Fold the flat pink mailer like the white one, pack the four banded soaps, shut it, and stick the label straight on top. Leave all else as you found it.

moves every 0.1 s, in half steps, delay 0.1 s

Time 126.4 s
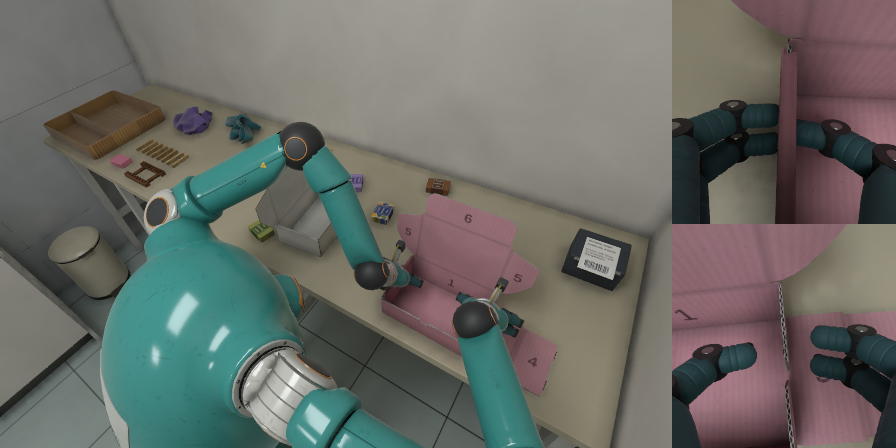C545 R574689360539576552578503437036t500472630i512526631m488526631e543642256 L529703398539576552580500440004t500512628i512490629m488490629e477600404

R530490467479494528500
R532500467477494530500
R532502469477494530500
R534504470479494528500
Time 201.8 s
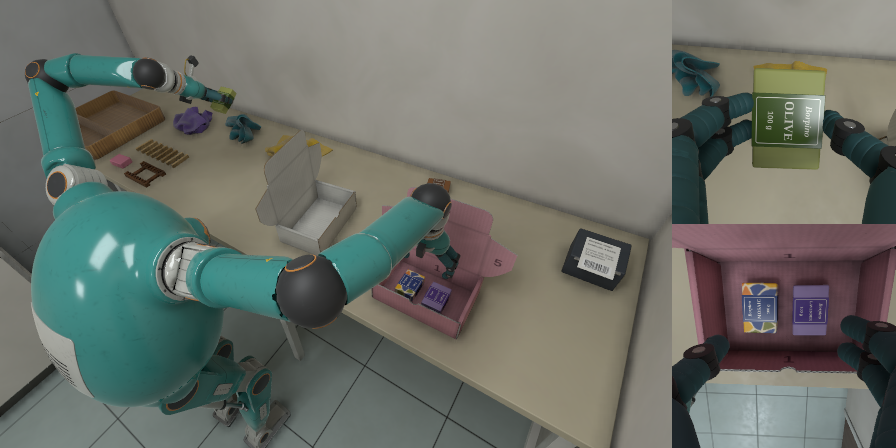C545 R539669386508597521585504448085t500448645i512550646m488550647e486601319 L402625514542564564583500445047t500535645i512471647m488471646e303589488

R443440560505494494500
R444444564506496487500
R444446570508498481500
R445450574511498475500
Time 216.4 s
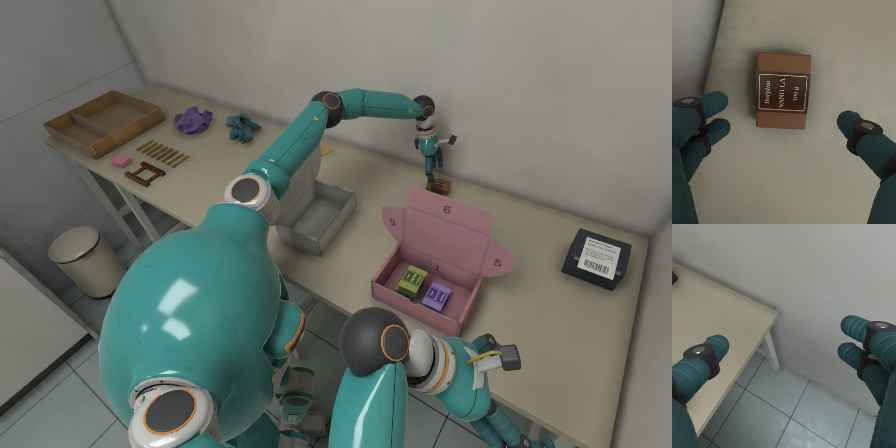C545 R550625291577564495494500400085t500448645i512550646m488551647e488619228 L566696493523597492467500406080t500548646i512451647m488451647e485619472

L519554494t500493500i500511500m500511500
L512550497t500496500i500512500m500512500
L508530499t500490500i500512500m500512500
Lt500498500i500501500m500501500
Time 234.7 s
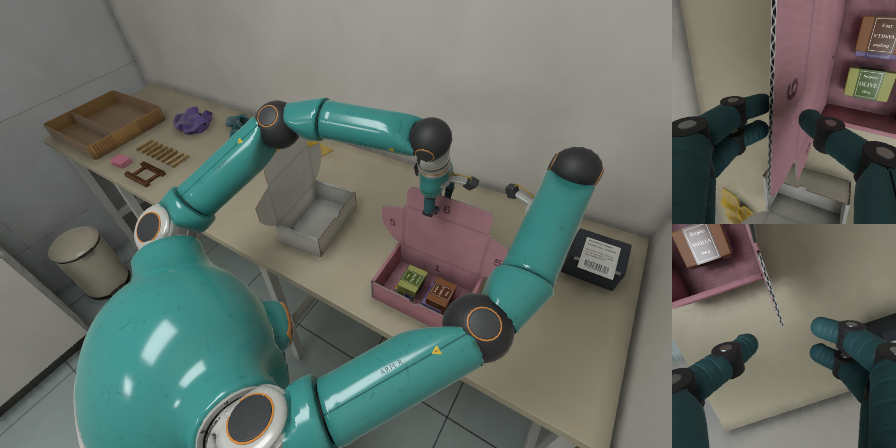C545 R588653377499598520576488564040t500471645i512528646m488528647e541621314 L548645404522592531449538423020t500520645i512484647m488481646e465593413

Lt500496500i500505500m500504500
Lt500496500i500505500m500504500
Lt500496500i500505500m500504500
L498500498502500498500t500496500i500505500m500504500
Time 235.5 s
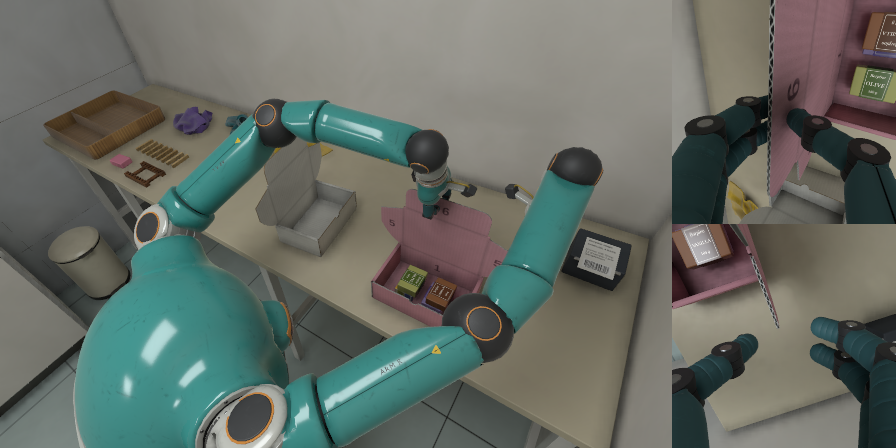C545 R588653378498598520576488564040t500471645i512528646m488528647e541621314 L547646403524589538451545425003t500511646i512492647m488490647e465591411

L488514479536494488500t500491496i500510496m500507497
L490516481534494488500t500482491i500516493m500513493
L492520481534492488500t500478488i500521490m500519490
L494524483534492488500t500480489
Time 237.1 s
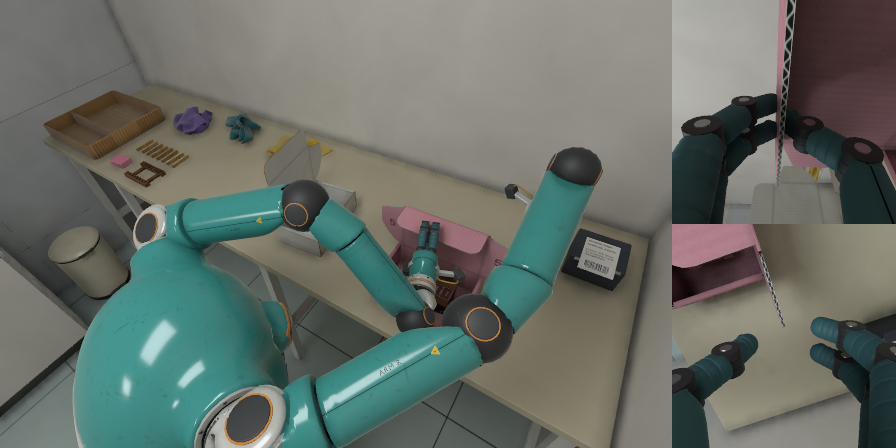C545 R588653377499598520576488564040t500471645i512528646m488528647e541621314 L542661396527499596502600501000t500504643i512489648m488489647e479612371

R502500500 Lt500482489m500518492
hold
hold
hold
R492502501504496496500 Lt500490495i500512496m500509497
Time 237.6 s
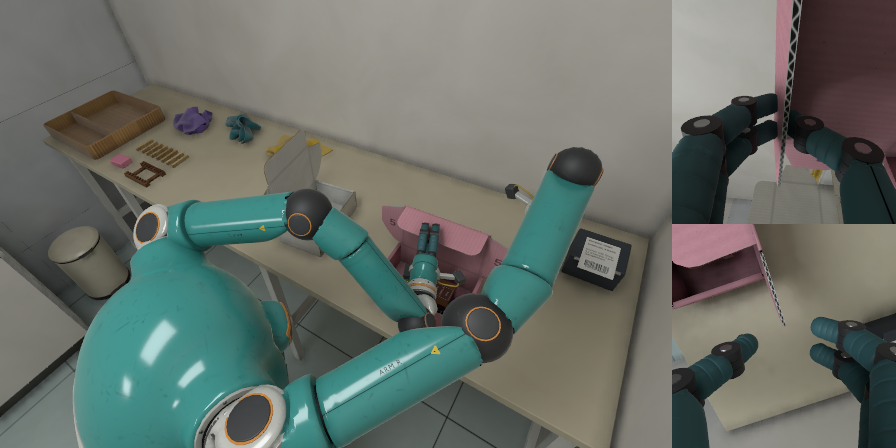C545 R588653377499598520576488564040t500471645i512528646m488528647e541621314 L542661396527495596504600504000t500504643i512489648m488490647e480615370

R478502500509494495500 Lt500500499i500501500m500501500
R474502497511494495500 Lt500501500i500499500m500499500
R474502497511494495500 L500506496t500503500i500498499m500498499
R484502500 L493498475t500504500i500498499m500498499
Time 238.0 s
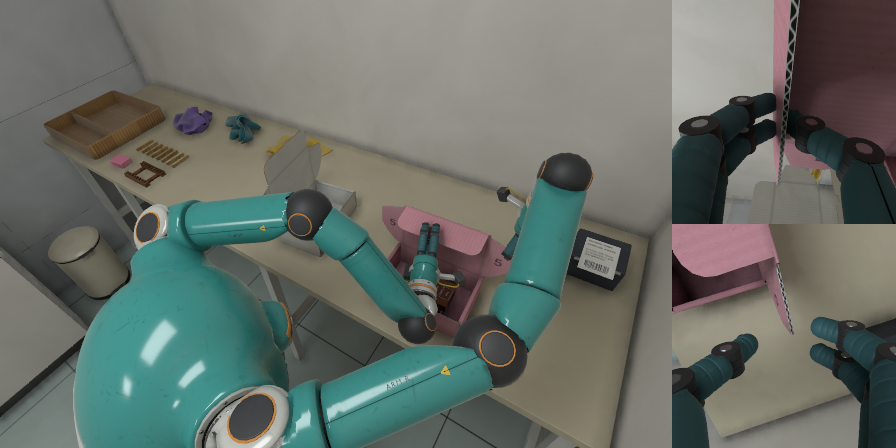C545 R584653377501597525573482566040t500471645i512528646m488528647e545624306 L543662396527496596503600504001t500505643i512487649m488487648e480615370

L481490458496498502500t500509501i500495499m500495499
R500500500500500500500 L464482466485500504500t500518501i500487498m500486498
L449476486475504505500t500518501i500484497m500484497e475414511
Re498494500 L441474507469504507500t500514501i500490498m500486497e463396526
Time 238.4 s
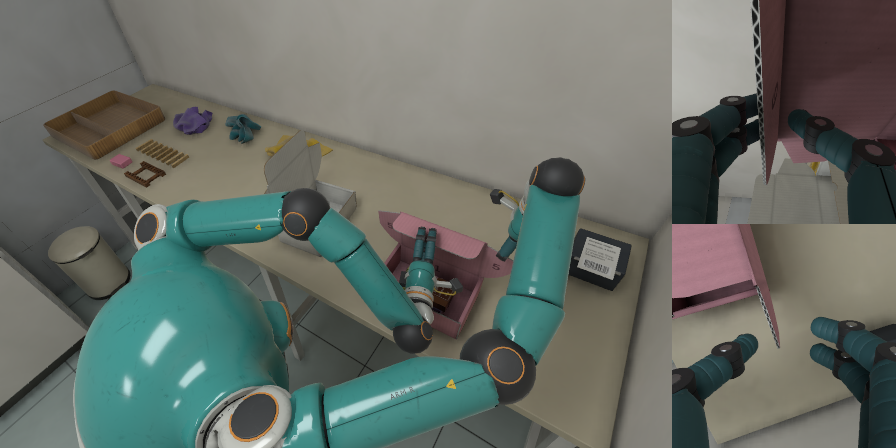C545 R582653378502596527571480567040t500471645i512528646m488528647e546625303 L538660389527501596501600499018t500515644i512480648m488479648e478610368

L437476519465504508500i500497500m500491498e458400550
L437482523463504510500m500500501
L439474525465504506500m500505501e453426591
R500498500 L439476525465504506500i500502500m500506501e449438597
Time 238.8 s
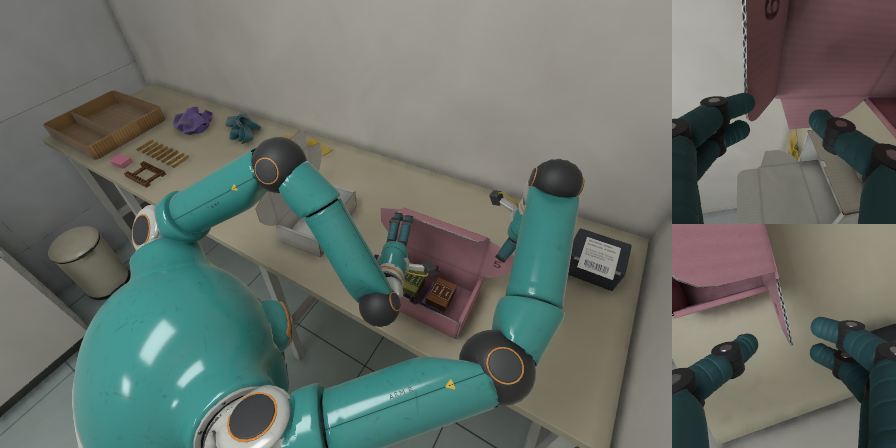C545 R582654377502596527572480567040t500471645i512528646m488528647e545625302 L525655393530526592495597475043t500528645i512470646m488466645e469589379

L445480526465506508500i500501500e443448594
L457484527465506508500
L469486529465504508500
L479490530465504508500
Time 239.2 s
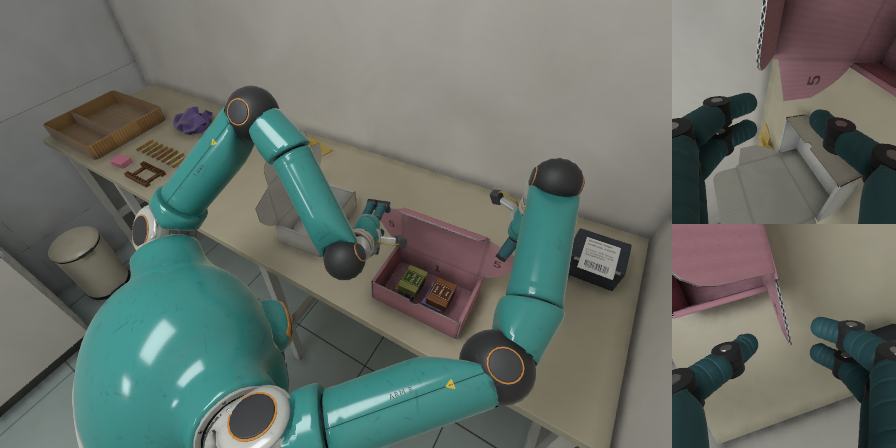C545 R582653377502596527571479567040t500471645i512528646m488528647e545625302 L513651398532550580488586451040t500529645i512472647m488471646e458577400

L486494533465506508500
L492496533465506508500
L498498534465506506500
L504498535465506506500
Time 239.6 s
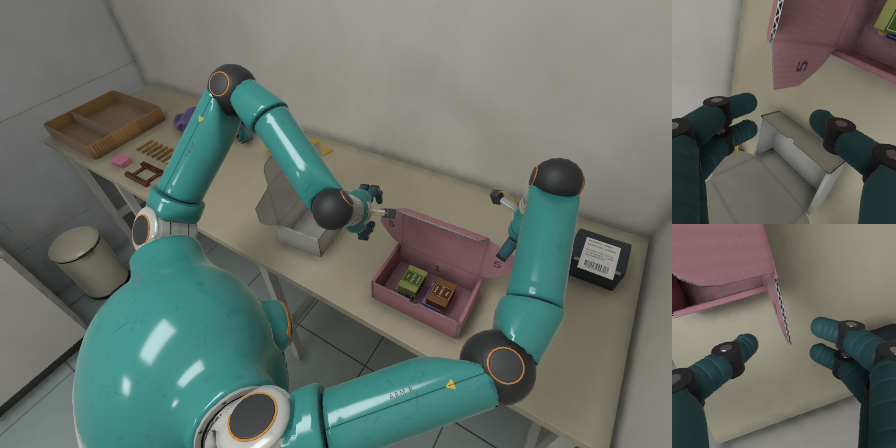C545 R582653378502596527571479567040t500471645i512528646m488528647e545625302 L510650404531572562480569430040t500529645i512472647m488472646e446576419

L506500535465506508500
L506502535465504508500
L506504535465504508500
L506504535465506508500
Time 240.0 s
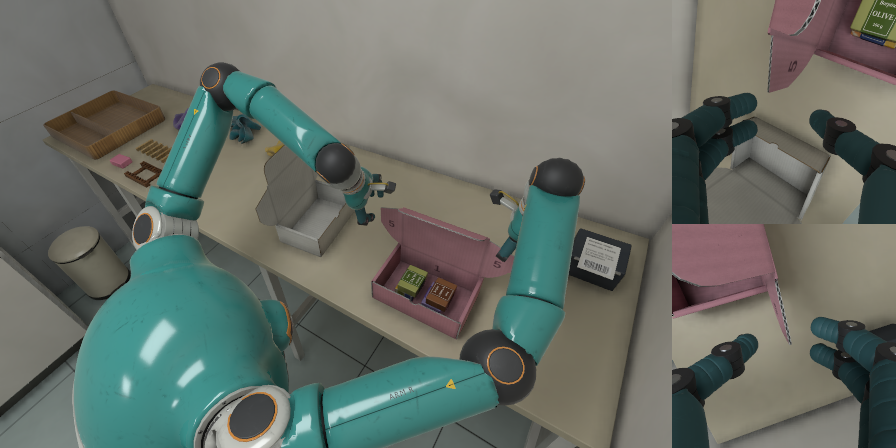C545 R582653378502596527571479567040t500471645i512528646m488528647e545625302 L511650411529587540474547416040t500529645i512472647m488472646e437581433

L510506535465506506500
L525516531473504503500
L535524526484504502500
L527518513492502501500
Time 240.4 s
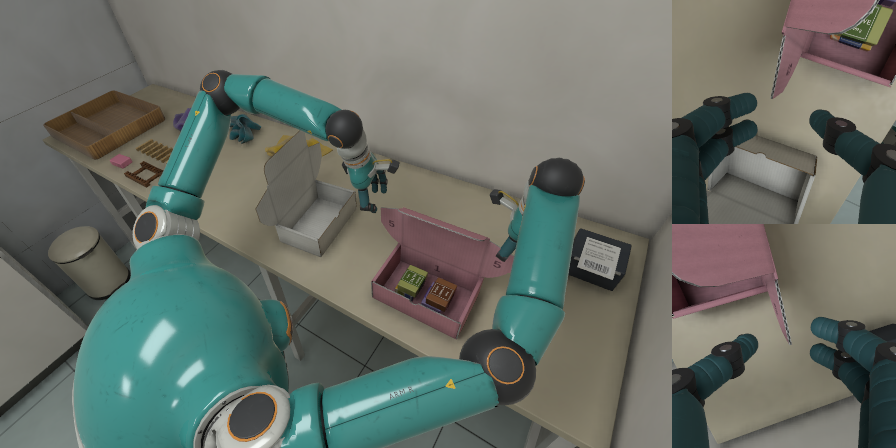C545 R582653378502596527571479567040t500471645i512528646m488528647e545625302 L514652418525595516469524408040t500529645i512472647m488472646e433589442

L510506503
L500500500
hold
R500504500500502500500t500503501i500497501m500495500 L500504500t500496500i500504500m500503500
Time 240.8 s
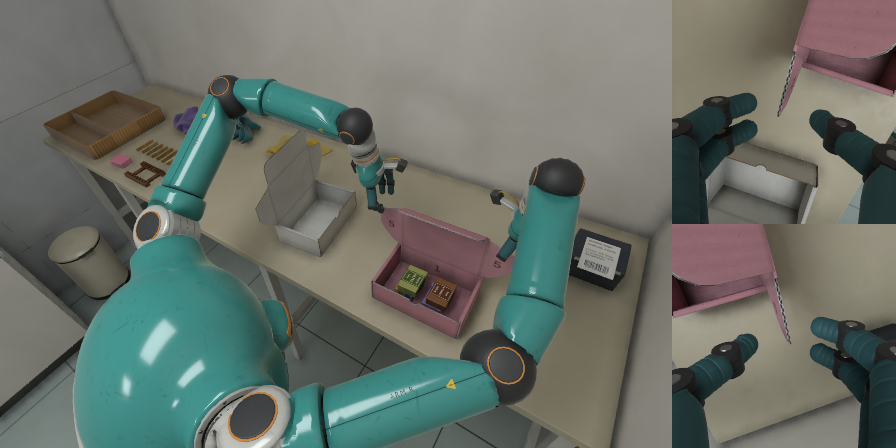C545 R582653377502596527571479567040t500471645i512528646m488528647e545625302 L517654420525596512468520408040t500529645i512472647m488472646e435591443

R498514500502508500500t500504501i500496501 L502516500502498502500t500495500i500505500m500504500e505496494
R496526500502512502500t500505500i500495500m500495500 L502530500502494502500i500505500
R497536506502510502500t500506500i500494500m500495500 L506538503t500495500i500505500m500504500
R499542512500504500500t500506500i500494500m500495500 L509542505t500495500i500505500m500504500
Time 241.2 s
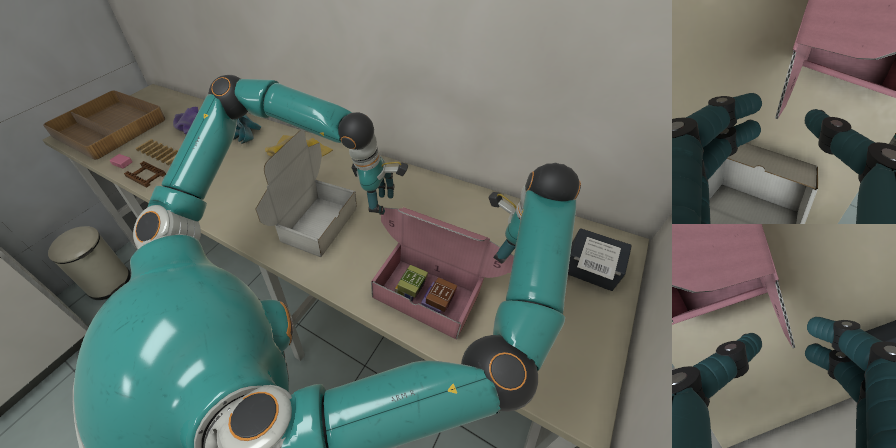C545 R582656377503596528575479563032t500475646i512525647m488524647e546627301 L518657420524596514469521407032t500524645i512476647m488475646e436591442

R500546514t500505500i500495500m500495500 L511544507t500495500i500505500
R501544512t500506500i500494500m500494500 L509538507t500495500i500505500m500504500
R501528508t500506500i500494500m500495500 L506524505t500495500i500505500
R500510502t500506500i500494500m500494500 Lt500495500i500505500m500504500
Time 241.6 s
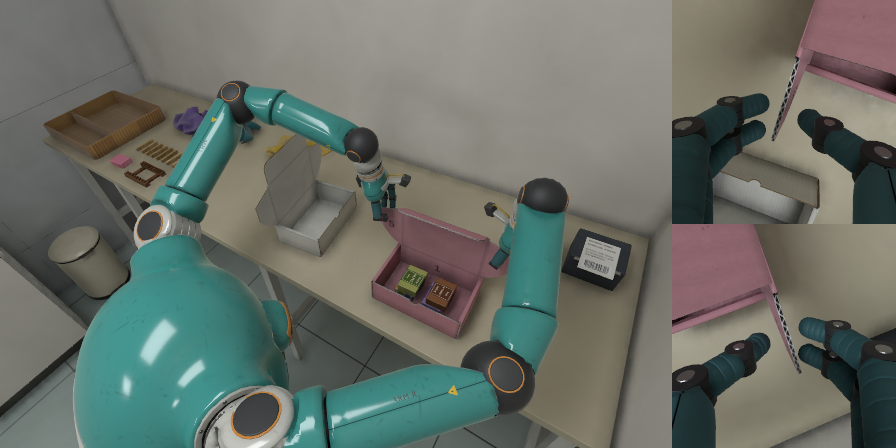C545 R582665380504596527576480562021t500481646i512519647m488519647e546631301 L519665421523596514470521407023t500519645i512481647m488478646e439595443

Rt500506500i500494500m500494500 Lt500495500i500505500m500504501
Rt500506500i500494500m500494500 Lt500495500i500505500
Rt500506500i500494500m500494500 Lt500495500i500505500m500504500
R500500500500502500500t500506500i500494500m500499500 L500500500500498500500t500495500i500505500m500505500
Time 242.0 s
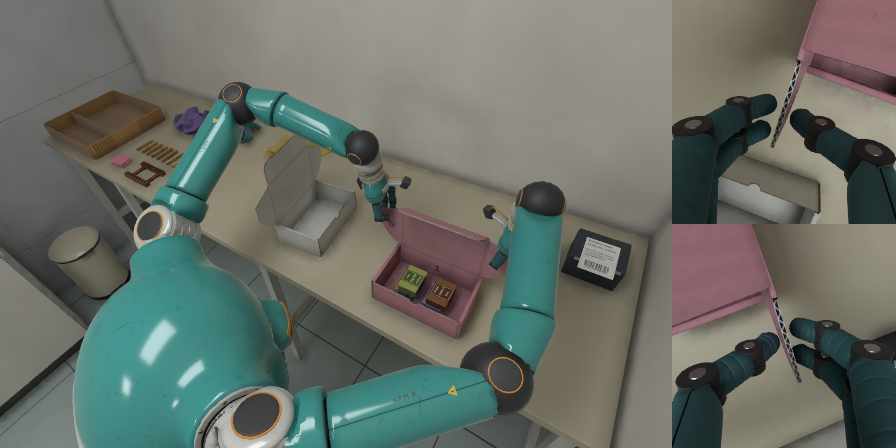C545 R582667380504596527576479562006t500489646i512512647m488512647e546632301 L520667421524596514470521407010t500512645i512487647m488483647e439596443

R496500496500516502500t500502499i500497499m500498499 L499500494498484498500t500495500i500505500m500506500
R491502491502530504500t500509495i500494497m500491496 L497500490496472498500t500496500i500505500m500505500
R489502489501536506500t500516491i500488494m500482492 L496500485496466498500t500497499i500503499m500503499
R489500491501538506500t500522487i500485492m500478490 L496502485496464498500t500489494i500508496m500510495e510486485
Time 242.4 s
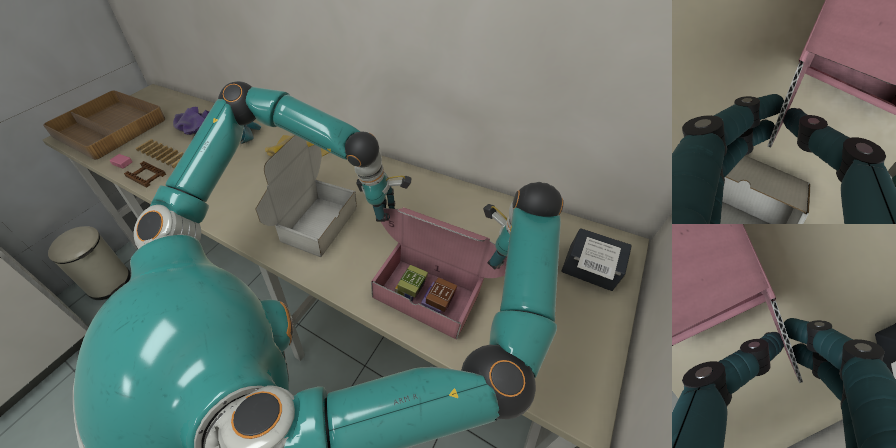C545 R581667380505596527583480552000t500492646i512507646m488512647e547632299 L519667420523596515481520404002t500508646i512493647m488486648e440595443

R489498493501538506500 L498502486494464495500t500481489i500513493m500517492
R487498492501538506500m500478490 L498500486494464495500t500479487i500515492m500519491
R485500492503538506500 L498500484496464496500i500515492m500520491
R485500494506538505500m500479490e504510486 L500500484496464496500
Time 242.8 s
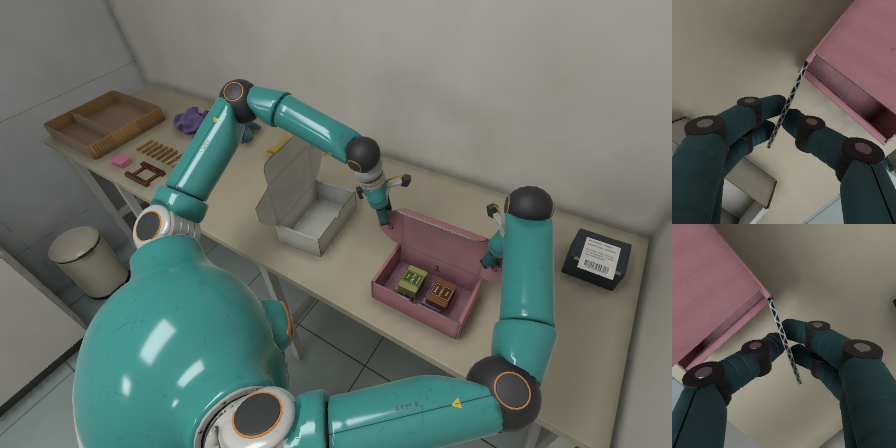C545 R579667378509596526595484527000t500493645i512505646m488510647e547632296 L519668417521596518508516402000t500506644i512494646m488487646e442593440

R485500494506538505500 L502500484497464494500t500480489
R485500494505538507500 L502500484497464492500
R485498494505538507500 L502500484499464492500
R482500496506538505500 L502500484499464494500e514488479
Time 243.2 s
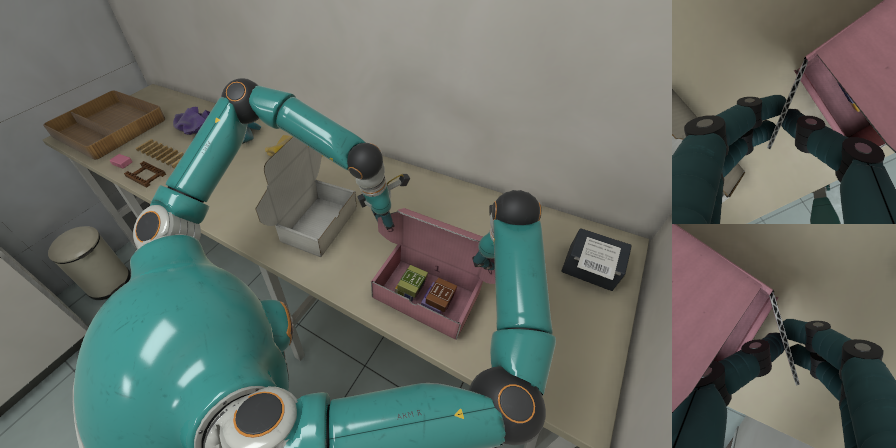C545 R576668376513596526599488498000t500493645i512505646m488510647e548634293 L518668414519596521534513407000t500506644i512494646m488487646e444591437

R484500496508538505500 L504500484497464494500e512486479
R484500498509538505500 L504500486497464492500
R484500500509538505500 L506502487499464490500
R484500500509538505500 L506502487499464488500
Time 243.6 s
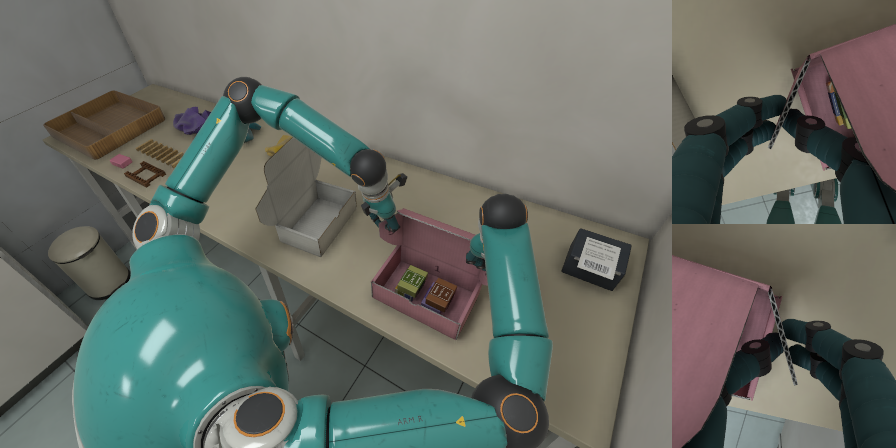C545 R572668375517595527595492470000t500493645i512506646m488509646e548635290 L519668411518595524559510420000t500506644i512494646m488487646e447589433

R484500500511536505500 L508500487499464488500
R482500500511536505500 L508502487499464488500
R484502500511538505500 L506502487501464488500
R484502500513538506500 L506502487501464488500
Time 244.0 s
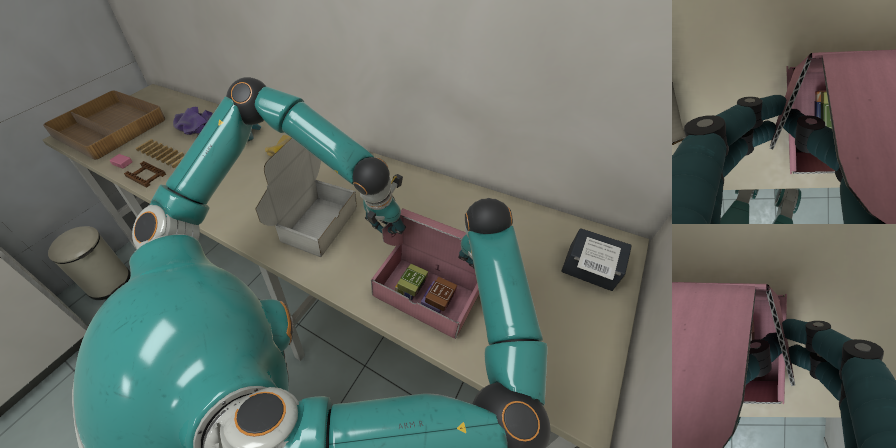C545 R569668376521594528583498444000t500493645i512506646m488509646e548636289 L520668408518594529578504438000t500506645i512494646m488488646e450587429

R484502502515536506500 L508502487501466488500
R484502502515534506500 L508502487502466486500e513488471
R484504500516534504500 L510502487502466484500
R482506498518532500500 L508502487504468484500m500517493
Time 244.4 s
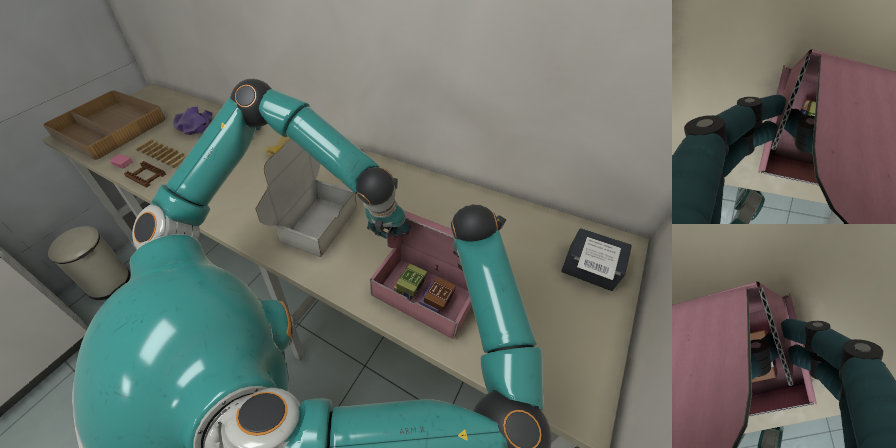C545 R566669376525591532565508425000t500493645i512505646m488509646e548638287 L522669405518592534592497461000t500506645i512494646m488489645e453586423

R483514488525520491500 L506504485508472481500
R482522478530508483500t500522487i500487493m500482492 L500510480512478479500
R483526472527496477500 L493514477520488480500
R485528474523488472500 L487518474528498483500
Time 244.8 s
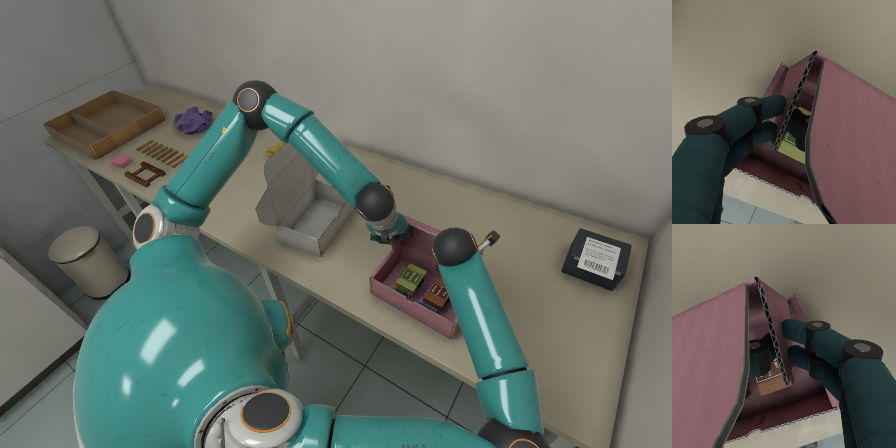C545 R562671374536583543554519418000t500492645i512505646m488508645e548642277 L523671402522588543597485480000t500506645i512494646m488489645e456584416

R488530479518484470500 L484522478532506487500
R490528481512482469500 L484522480533510494500
R494528483508482467500 L488522485532514502500
R496526485508482467500i500485492m500484493 L489520487532516506500
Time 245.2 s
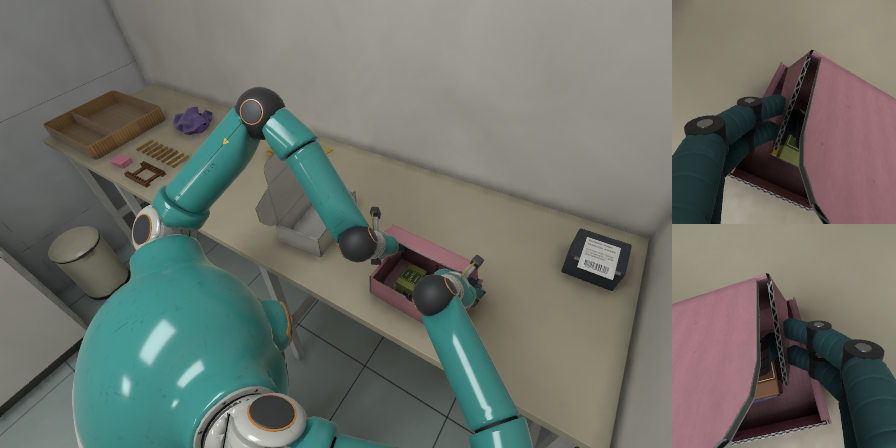C545 R560676370547567557567516427000t500493645i512506646m488507645e545647264 L519675398533573560594481472000t500506645i512494646m488489645e461583404

R495526487506482466500 L489520491533516508500t500479488i500516492m500515494
R495526487506482466500 L491520491533516508500e531530459
R497518492504488478500 L491520491531516508500e529532461
R498510498i500483491m500486494 L491518491529514507500i500519491m500513495e525530457
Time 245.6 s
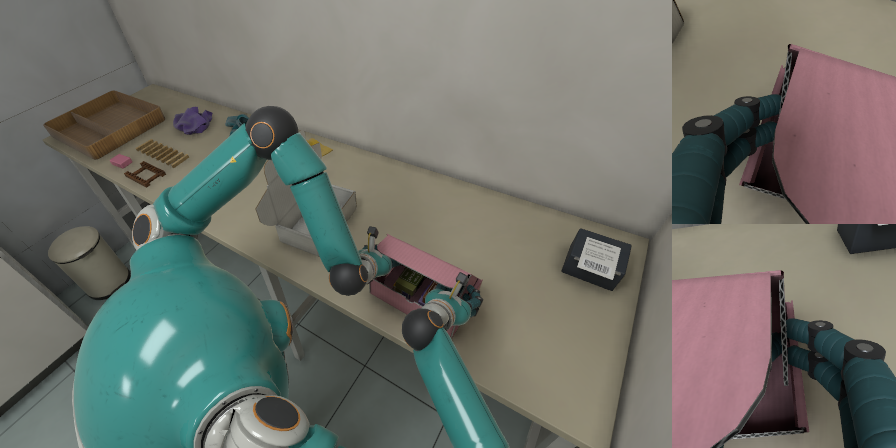C545 R559680367554552566577500437000t500493645i512507646m488507645e541652255 L517679396538559571590493457000t500506645i512492646m488490645e467587393

L495508493520510504500
Lt500480488i500521489
L502500498
hold
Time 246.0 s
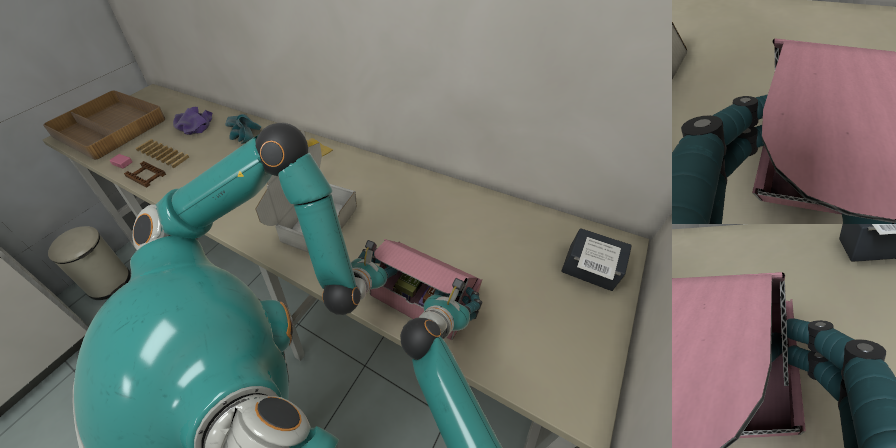C545 R559681367554550568579498438000t500493645i512507646m488507645e541653254 L516682395542549576587503450000t500505645i512491647m488491645e471591387

Lt500485492i500517492m500509497
Lt500495498i500506498m500503499
Lt500501500i500499500m500499500
Lt500502500i500498500m500498500
Lt500503500i500497500m500497500
Lt500504500i500497500m500496500
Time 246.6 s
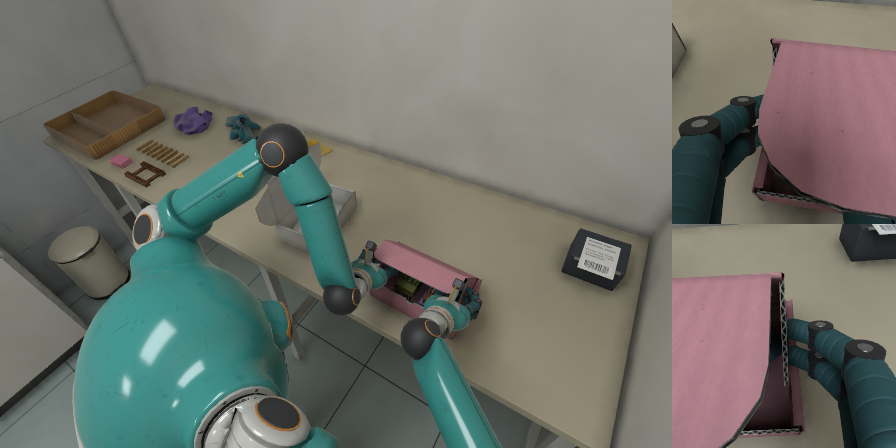C545 R559681367554550568579498438000t500493645i512507646m488507645e541653254 L516682395542549576587503450001t500507645i512488648m488489646e471591387

Lt500514500i500489498m500487500
Lt500522500i500483497m500479500
Lt500522501i500479498m500474500
Lt500514500i500487500m500483500
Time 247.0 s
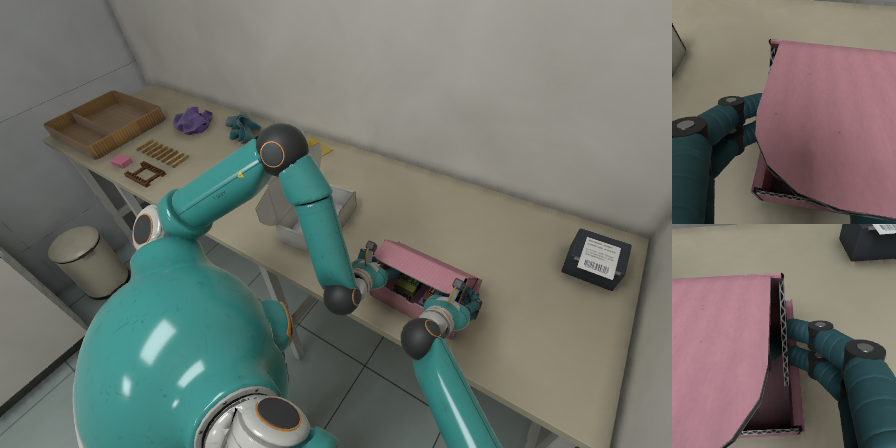C545 R559681367554550568579498438000t500493645i512507646m488507645e541653254 L516682394542549576587503450025t500520645i512478646m488477646e471591387

Li500495501m500496500
Lm500504501
Lt500501500
Lm500504500
